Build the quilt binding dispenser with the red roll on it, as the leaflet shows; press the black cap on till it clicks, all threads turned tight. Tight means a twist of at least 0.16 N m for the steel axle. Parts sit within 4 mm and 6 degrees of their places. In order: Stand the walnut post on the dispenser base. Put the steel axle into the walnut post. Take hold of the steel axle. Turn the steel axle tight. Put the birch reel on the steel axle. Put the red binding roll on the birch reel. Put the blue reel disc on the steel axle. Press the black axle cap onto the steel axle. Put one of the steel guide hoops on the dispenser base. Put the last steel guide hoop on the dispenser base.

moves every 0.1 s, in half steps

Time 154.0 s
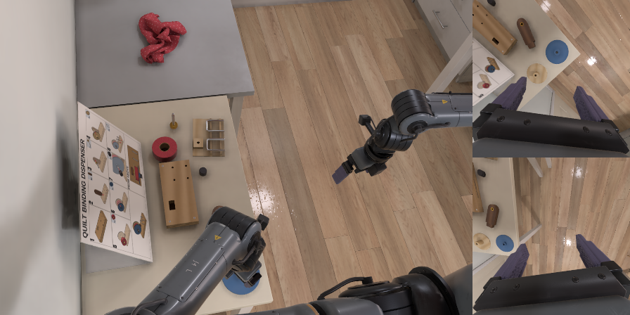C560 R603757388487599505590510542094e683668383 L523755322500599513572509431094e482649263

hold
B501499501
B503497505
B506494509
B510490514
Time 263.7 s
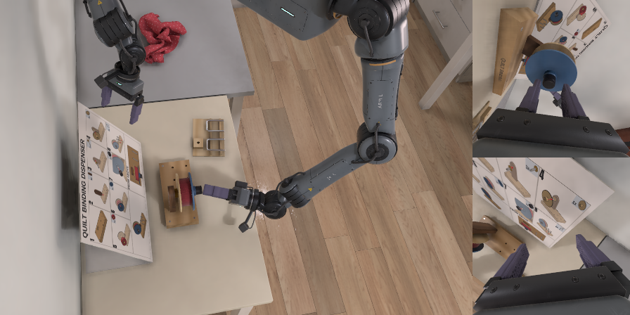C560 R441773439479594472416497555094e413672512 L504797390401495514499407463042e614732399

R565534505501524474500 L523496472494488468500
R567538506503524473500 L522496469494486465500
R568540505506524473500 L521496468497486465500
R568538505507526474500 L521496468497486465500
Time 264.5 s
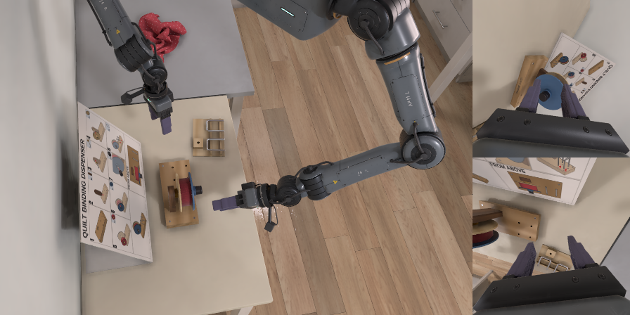C560 R470790442508598485448518583064e418687502 L514795376412547492459416465042e634715388

R566540508513526477500 L524494468494486465500
R564540504513526477500 L525494466495486463500
R564540506513524477500 L527494467497486465500
R564540506514524478500 L527494467495486466500
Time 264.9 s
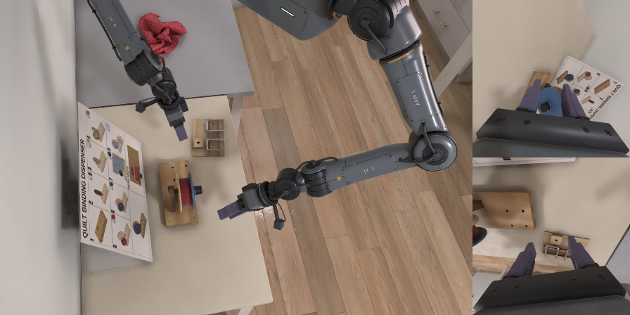C560 R485799443523597492468515593064e422695497 L520793369429568482441428462042e636709383

R564540506516526479500 L527494467494486465500
R564540506517526481500 L527494467495486463500
R561540507517524481500 L530494470497486465500
R555536504516520482500 L530492470495486466500
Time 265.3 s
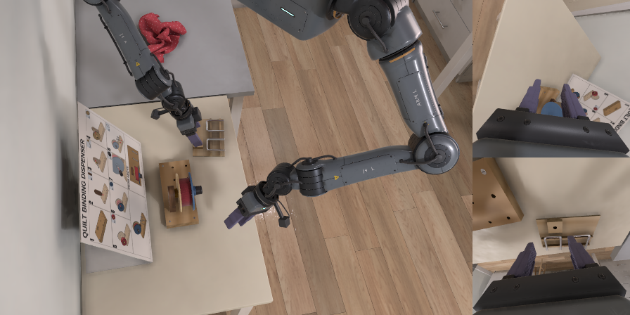C560 R498808445537593499488506599064e429705493 L526792362451583473429444458042e634707379

R543530503513516485500 L528492472495486466500
R527522503509510490500 L526492475497488468500
R511512502504506496500 L520494478497492476500
L515496484499494483500
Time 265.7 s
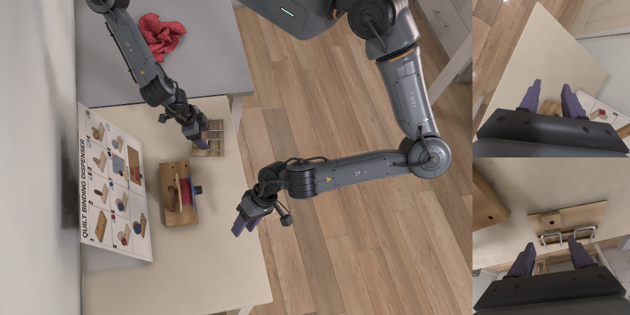C560 R504812445542591502495500600064e433710492 L532790356471590467422458453042e629708376

L510498492500496492500
L501500499500498497500
hold
hold
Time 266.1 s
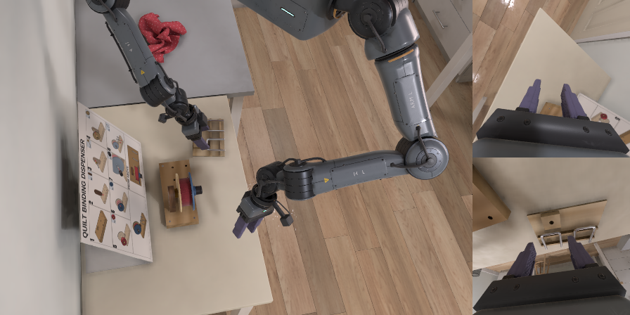C560 R504812445542591501495501600064e433710492 L532790356474591467422460452042e628708376

R508514500501500501500
R516528501
R518534500
R514532502
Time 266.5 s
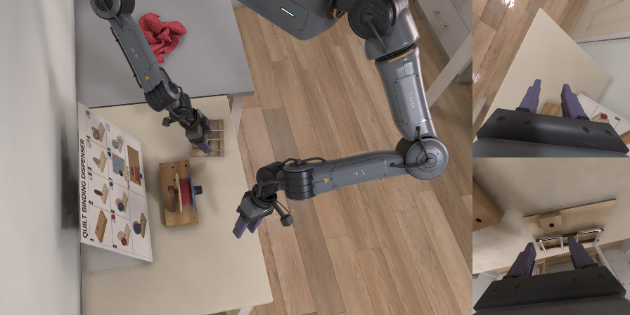C560 R507818445542591502495500600064e436713490 L532790356474591467422460452042e627708376

R513526501
R508520500
hold
R501502501
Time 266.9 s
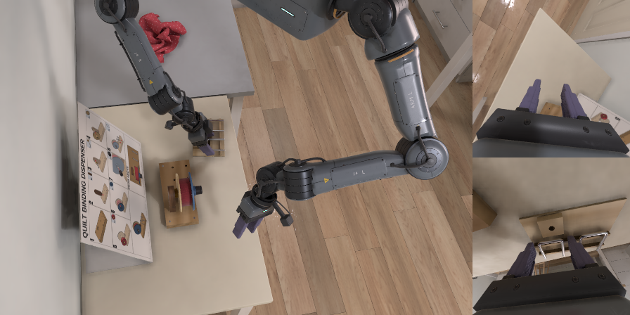C560 R508821445542591502495500600064e439715489 L532790356474591467422460452042e627708376

R500500500500500500460
R500500500500500500460
R500500500500500500460
hold
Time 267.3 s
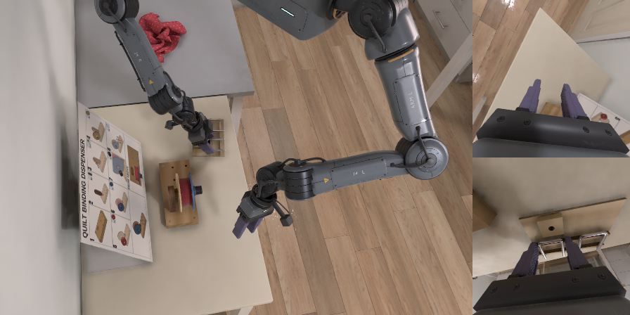C560 R508821445542591502495500600049e439715489 L532790356474591467422460452042e627708376

R500500500500500500460
R500500500500500500490
R500500500500500500490
R500500500500500500490
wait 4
R496488496494494500500e490488496
R494476492489490501500
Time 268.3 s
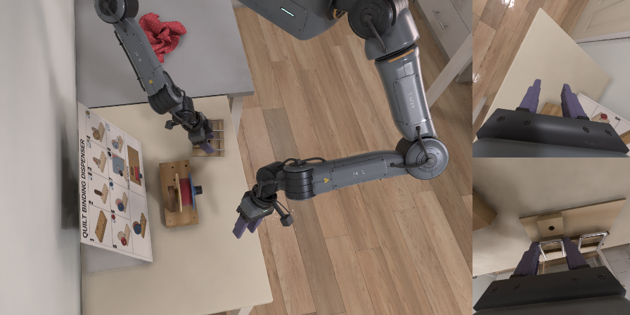C560 R508821445542591501493501600048e438714489 L533790356474591467422460452042e627708376

R492476488480486501500
R495480488475482501500
R492480488472478502500
R489480482470478503500
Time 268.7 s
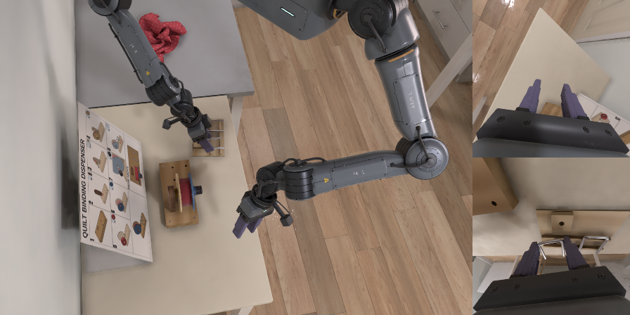C560 R506816442541591491480519596048e433711493 L532790356474591467422460452042e628708376

R489482482469478504500
R489484482468478506500
R490482481469478507500
R488482481469480507500
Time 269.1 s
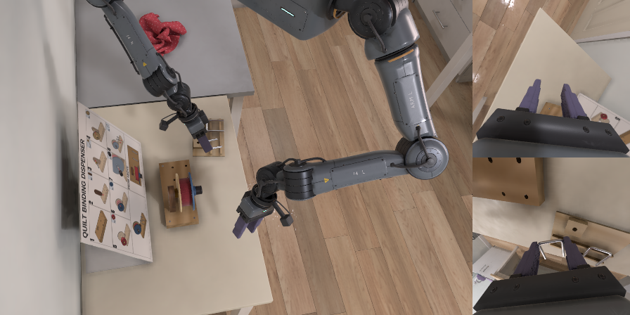C560 R504812438540589477463539584048e430708497 L532790356474591467422460452042e628708376

R487484478471480509500
R488486481471480511500
R489486479471480511500
R486486479471480511500
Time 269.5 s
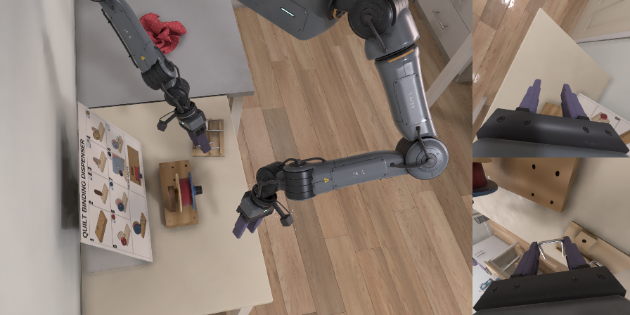C560 R501808433538585463448552567048e428706501 L532790356474591467422460452042e628708376

R486486479470480513500e493492507
R487486478470482516500
R487488478471482517500
R486488479471482517500
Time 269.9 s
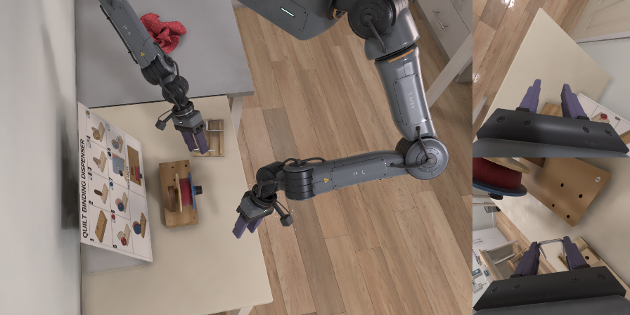C560 R498805429535579450433558545048e426704502 L532790356474591467422460452042e628708376

R485488478471482517500
R485490478473484518500
R486492477473484518500
R486492477473484521500
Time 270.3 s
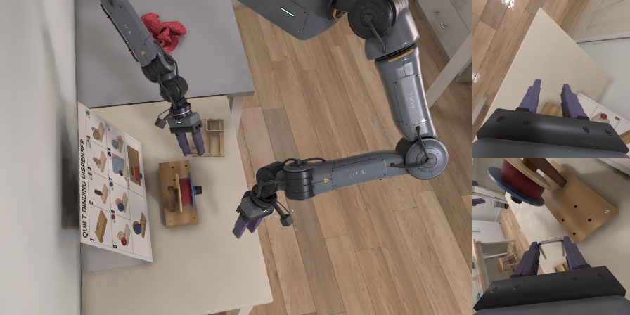C560 R495803424532572438420555523048e427705504 L532790356474591467422460452042e627708376

R485492478473486521500
R486494477473486521500
R485494475473486524500e507508490
R483496477474488525500e508510491
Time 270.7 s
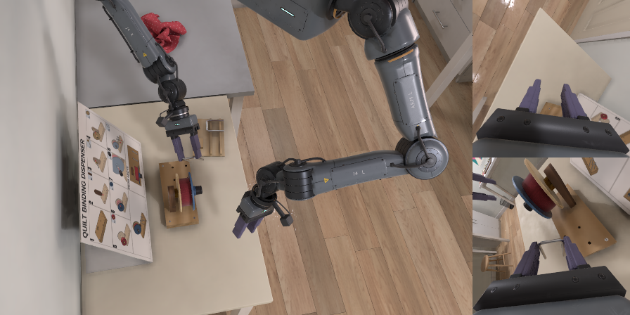C560 R492802419528563428410543503048e428706503 L532790356474591467422460452042e627708376

R483498477474488525500e515520508
R486500479474488525500e518524513
R486500479476490527500
R485502478476492527500
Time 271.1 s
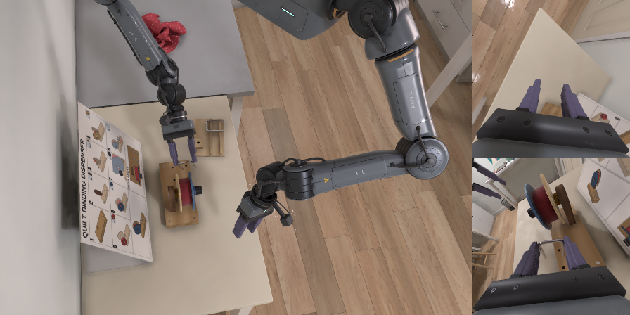C560 R488801414523554419404524488048e431711503 L532790356474591467422460452042e627708376

R485506481477492525500
R489508485479492524500
R491508489484496521500
R495508493489498515500
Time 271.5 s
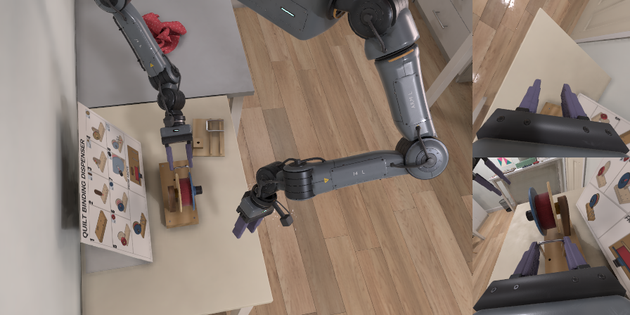C560 R486803410519544412402504481048e435715502 L532790356474591467422460452042e627708376

hold
R499502499499500501500
hold
hold
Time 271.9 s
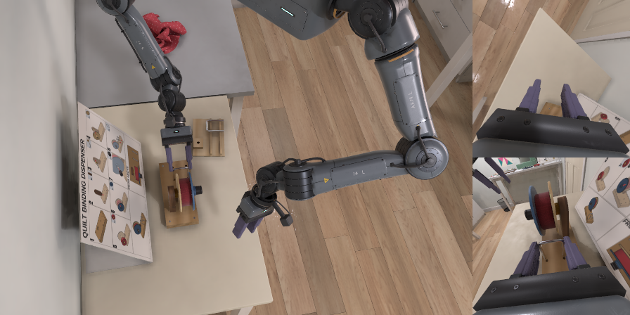C560 R485804410517543411402500481048e436716501 L532790356474591467422460452042e627708376

R500506500499500499500
R499514501
R500516500
R500514500
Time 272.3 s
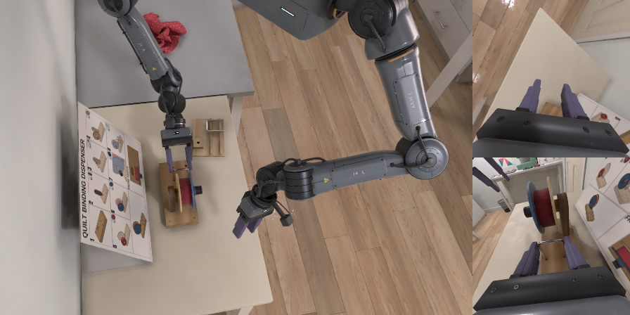C560 R485806410518542411402500481048e438718501 L532790356474591467422460452042e627708376

R500512500
R499512501
hold
hold
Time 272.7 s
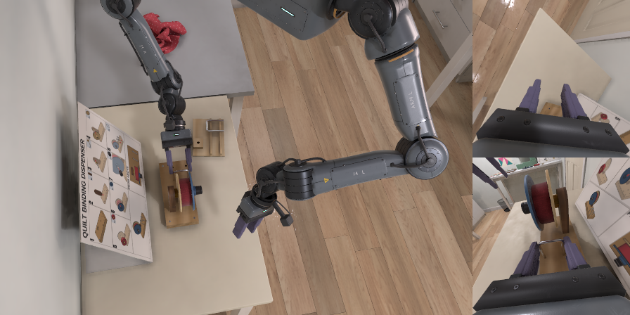C560 R485808410518542411402500481048e439719501 L532790356474591467422460452042e627708376

hold
R500512500
R500522500
R503524500
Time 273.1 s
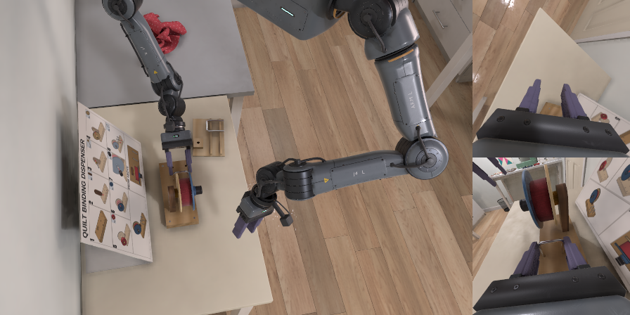C560 R485811410518542411402500481048e441720501 L532790356474591467422460452042e627708376

R500518500
R500510500
hold
hold
R500508500503500500514
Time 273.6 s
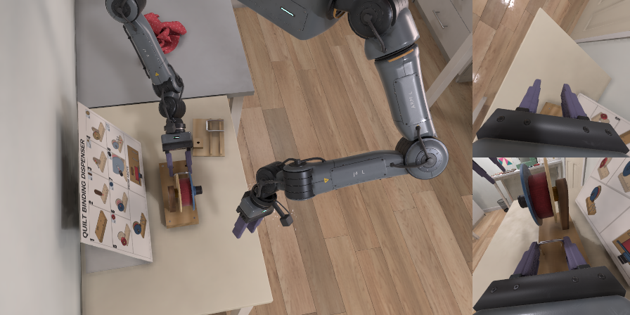C560 R485812410518541411402500481048e443722500 L532790356474591467422460452042e627708376

hold
hold
hold
hold
hold
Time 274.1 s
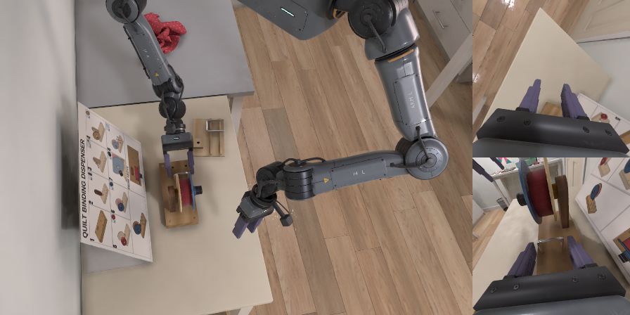C560 R485813410518542411402500481062e443722500 L532790356474591467422460452042e627708376

hold
hold
hold
hold
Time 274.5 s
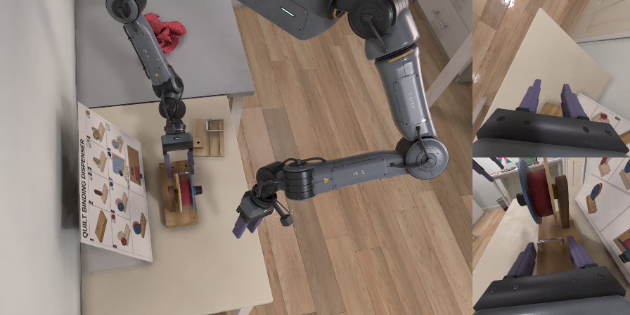C560 R485813410518542411402500481062e443722500 L532790356474591467422460452042e627708376

R501488511503500494500
R503478521506502487500
R503480527513504479500
R508486526520506475500
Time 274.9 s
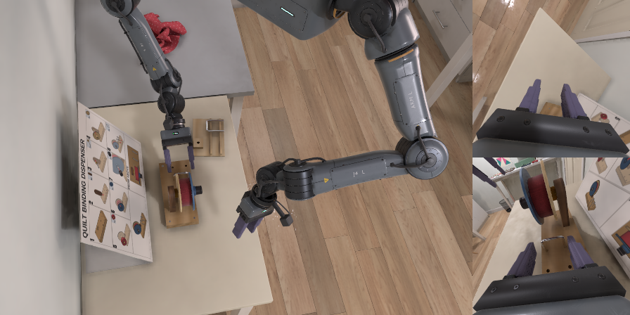C560 R486810414520545413402510483062e438718503 L532790356474591467422460452042e627708376

R508488526524508473500e468470512
R508488526524508473500e469470510
R509490529524510473500e474474514
R510492531524510473500
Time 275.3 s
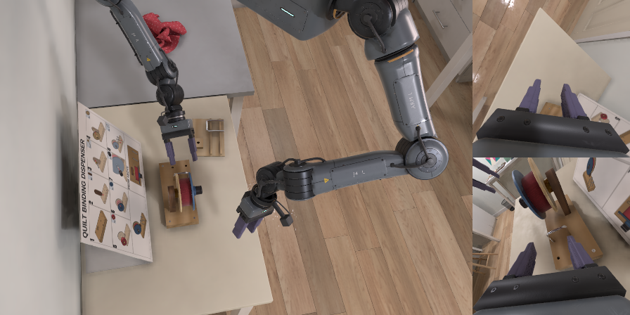C560 R488807420525556421406532493062e432712506 L532790356474591467422460452042e628709376

R510492528526510475500
R510492528526512475500
R511494529527514476500
R512496532527514476500
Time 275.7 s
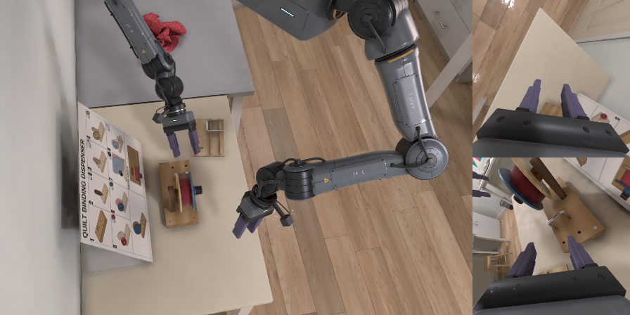C560 R490806426529566430414550510062e428708510 L532790356474591467422460452042e628709376

R510494531526514477500
R510496531527514479500
R512498532529514480500
R512498532529516480500
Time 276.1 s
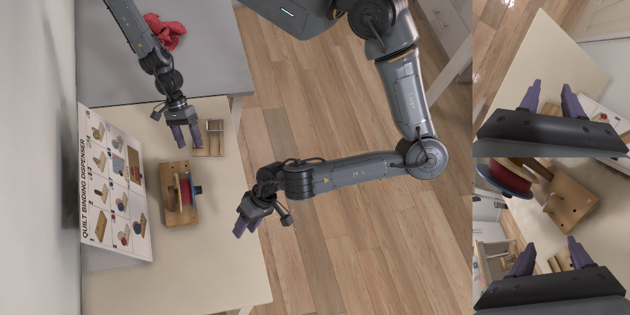C560 R492805433534574441425559531062e426704513 L532790356474591467422460452042e628709376

R512498532527516482500
R509500532529516483500e493486496
R510500531529518483500
R510502531530518484500
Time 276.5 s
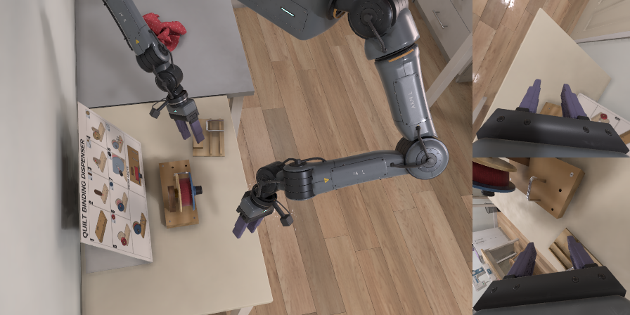C560 R494805440537580453439559553062e424702513 L532790356474591467422460452042e628708376

R512504535530518484500
R512502532529520486500
R512504535529520489500
R510506533531520490500
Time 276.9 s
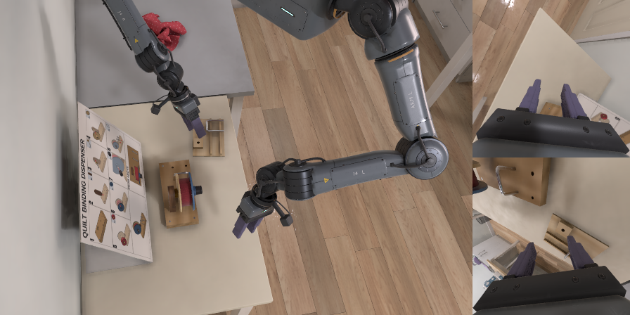C560 R497805448540585466454550574062e424701513 L532790356474591467422460452042e627708376

R510506531531520490500
R510508531532520491500
R512508532531520493500
R512510532529520494500
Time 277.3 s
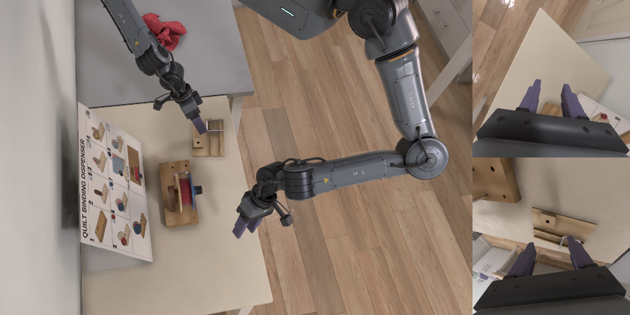C560 R499807455542589481470533589062e425702511 L532790356474591467422460452042e627708376

R509512532531522496500
R509512529531522496500e506508478
R510512528530520497500
R510514525528518498500
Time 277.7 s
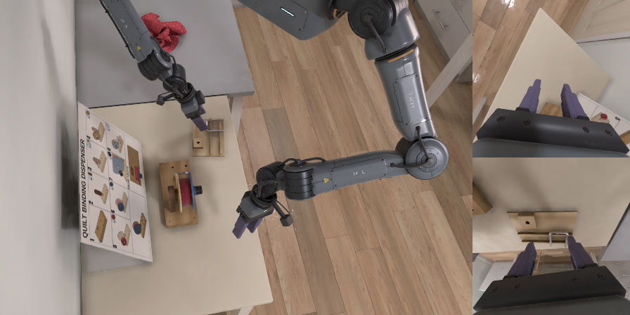C560 R501810462542590495487512598062e426704508 L532790356474591467422460452042e627708376

R508514518523516499500
R506510511514510499500
R503506505507504501500
hold
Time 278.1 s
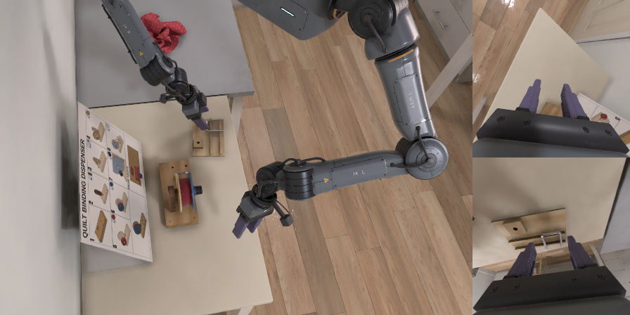C560 R503812464542591502495500600062e428707505 L532790356474591467422460452042e627708376

hold
hold
R509514502
R516528503500500497500
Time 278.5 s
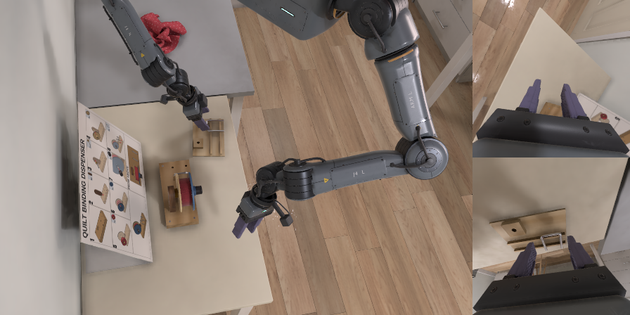C560 R504814465542591502495500600062e428707505 L532790356474591467422460452042e627708376

R520534502
R514532499
R511528499
R510520501
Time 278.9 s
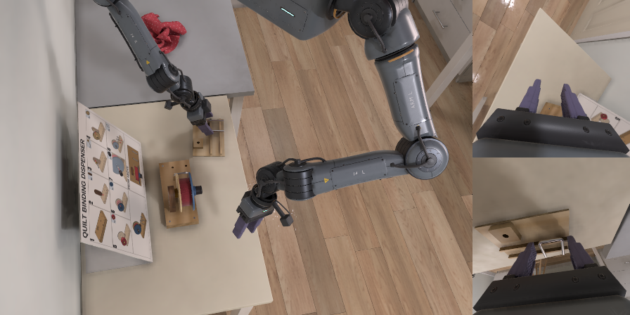C560 R507821465543590502495500600062e432712503 L532790356474591467422460452042e627708376

R504510501
hold
R500500500
R500500500499500501460
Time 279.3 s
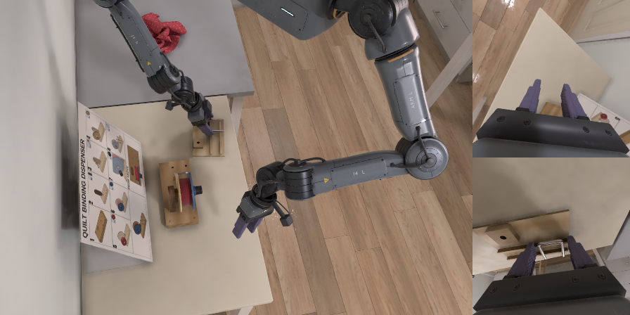C560 R507822465543590502495500600062e433713503 L532790356474591467422460452042e627708376

R500500500500500500460
R500500500500500500460
hold
hold
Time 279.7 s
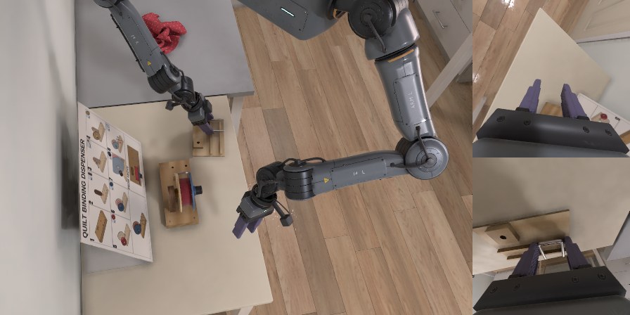C560 R507822465543590502495501600049e433713503 L532790356474591467422460452042e627708376

R500500500500500500460
R500500500500500500490
R500500500500500500490
R500500500500500500490
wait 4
R497488497494496500500
R494476495487490499500
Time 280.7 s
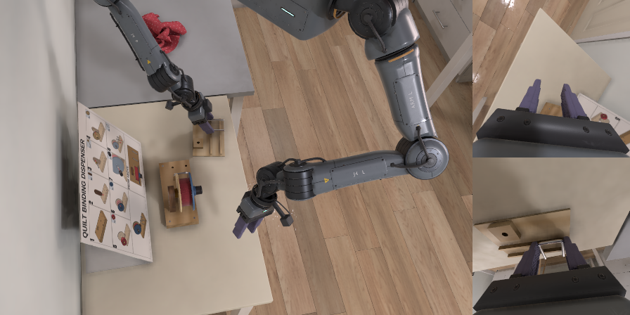C560 R507820464543590500493504600048e432712504 L532790356474591467422460452042e627708376

R490474491479486500500
R489478485473482500500
R489480482470480503500
R489482479469478504500e485480514
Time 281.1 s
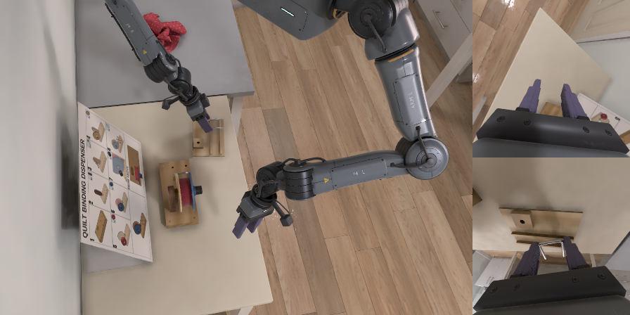C560 R505815461542590488478523595048e429708508 L532790356474591467422460452042e628708376

R487484478471478506500
R487484475471480506500
R487484475469480507500
R487486475469480507500
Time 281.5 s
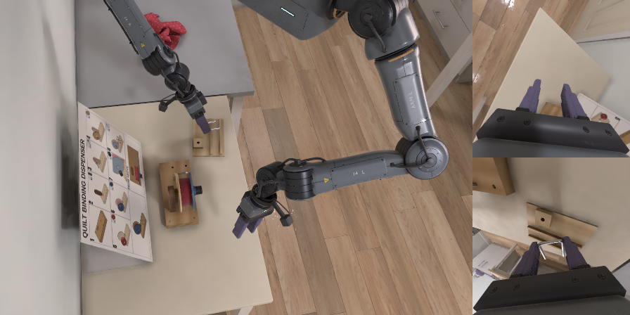C560 R502811456541587474462542582048e426705511 L532790356474591467422460452042e627708376

R485488475469480510500
R486488474469480510500
R486488474471480511500
R486490474471480514500
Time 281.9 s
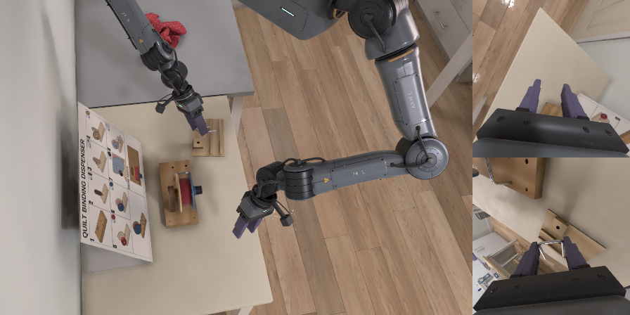C560 R499809450539583461446555564048e425703514 L532790356474591467422460452042e628708376

R486490474471482514500
R486490474471482514500
R486492474471482517500
R486492474471482517500
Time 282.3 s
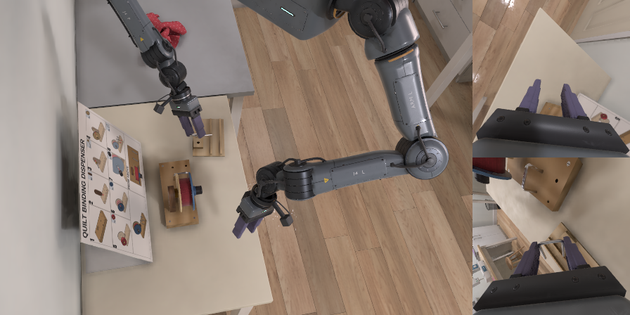C560 R496807444536578448432559542048e425703516 L532790356474591467422460452042e627708376

R486492474471482517500e500502497
R484492473471484520500
R486492471473486521500
R487492472473486521500
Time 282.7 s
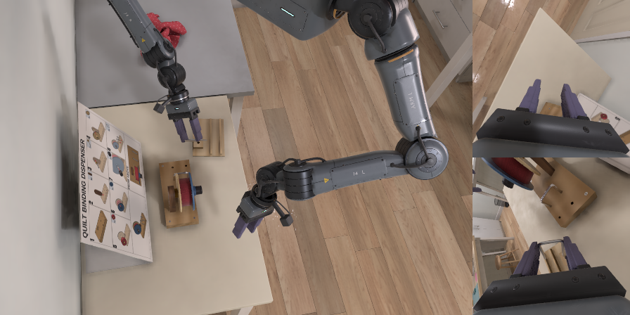C560 R492805438531571437419555521048e426704515 L532790356474591467422460452042e627708376

R486494474473484521500
R483494474474486523500
R486494474474488523500
R486496474473488524500
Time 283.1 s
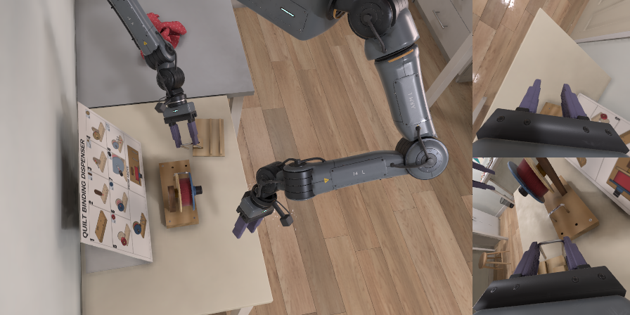C560 R489804432527562426409542501048e427706515 L532790356474591467422460452042e627708376

R486494474474488525500
R484494473476490527500
R484496473476490527500e515520498
R486498474476490527500e520524502
